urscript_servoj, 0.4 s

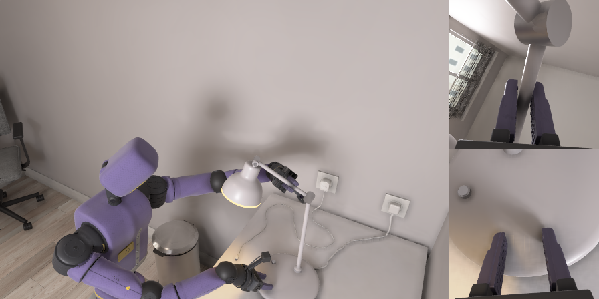R joints 70 -10 -61 56 -135 46 0, 496 190 36, 45 64 -63, 82 -57 0, 34. L joints 84 57 -39 61 -21 53 59, 517 276 374, 59 -72 36, 34 63 70, 12. Torso joints 207. Camera 765 -493 969, -45 73 -52, 85 52 -1
servoj([1.2174, -0.1771, -1.0654, 0.9829, -2.3548, 0.8043, 0.0051]) # right
rq_move(127) # right
servoj([1.4696, 0.9930, -0.6771, 1.0639, -0.3714, 0.9213, 1.0363]) # left
rq_move(209) # left
set_torso([0.207])

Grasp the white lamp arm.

servoj([1.2144, -0.1919, -1.0722, 0.9434, -2.3485, 0.7987, -0.0097]) # right
servoj([1.6699, 0.9983, -0.8564, 1.0084, -0.4775, 0.8653, 1.4412]) # left
rq_move(255) # left
